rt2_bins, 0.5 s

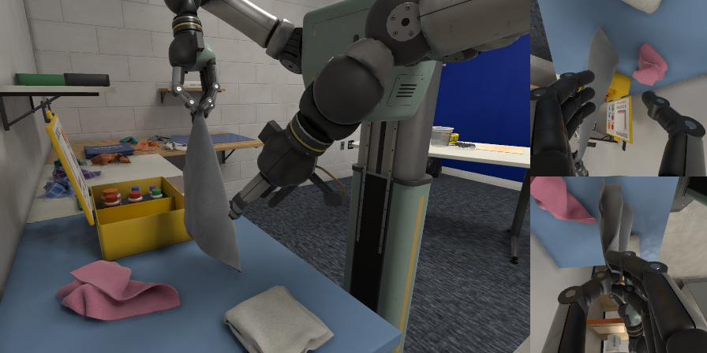R 471 -32 375, -1 29 -96, -100 -2 0, 0, tips 0 -8 144, 23 -6 143, 0 8 150, -23 -7 143. L 461 176 240, 18 -64 -74, 90 42 -14, 59, tips 0 39 145, 23 -37 146, 0 -38 147, -23 -37 146. Base. Camera 676 580 412, -49 -83 -28, -86 51 1

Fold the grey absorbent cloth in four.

0 126 126 129 112 128 127 254 128 128 128 128 128 128 128 128 128 128 128 128 126 133 110 103 97 75 134 128 128 128 128 128 128 128 128 128 128 128 128 128 128 128
